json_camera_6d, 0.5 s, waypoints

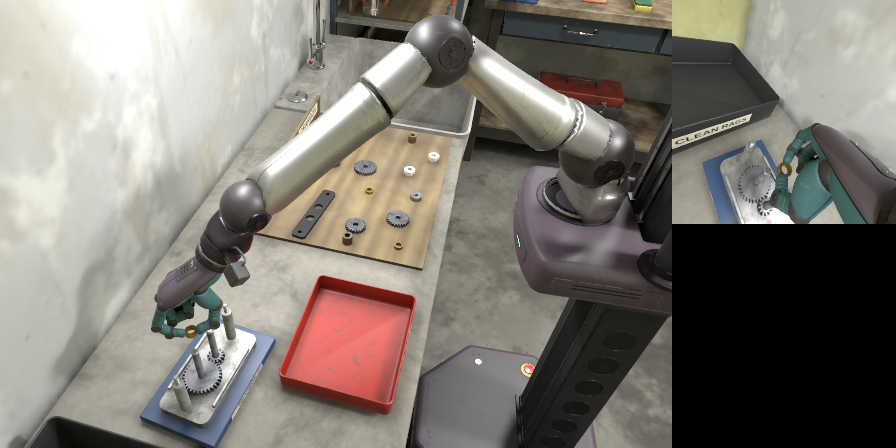R -227 175 828, 3 84 55, -97 16 -19, 7, tips 18 31 106, 18 62 108, 6 45 63, -10 43 56, -22 42 51. Base. Camera 1697, 1 -73 -68
{"arm": {"position": [-0.227, 0.175, 0.828], "rotation": [0.242, 0.526, -0.816, -0.970, 0.157, -0.186], "gripper": 0.007, "thumb": [0.018, 0.031, 0.106], "index": [0.018, 0.062, 0.108], "middle": [0.006, 0.045, 0.063], "ring": [-0.010, 0.043, 0.056], "little": [-0.022, 0.042, 0.051]}, "base": [0.000, 0.000, 0.000]}

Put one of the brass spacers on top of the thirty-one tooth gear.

{"arm": {"position": [-0.224, 0.197, 0.826], "rotation": [0.242, 0.525, -0.816, -0.970, 0.158, -0.186], "gripper": 0.000, "thumb": [0.017, 0.034, 0.104], "index": [0.019, 0.057, 0.105], "middle": [0.006, 0.045, 0.063], "ring": [-0.011, 0.042, 0.056], "little": [-0.021, 0.042, 0.051]}, "base": [0.000, 0.000, 0.000]}
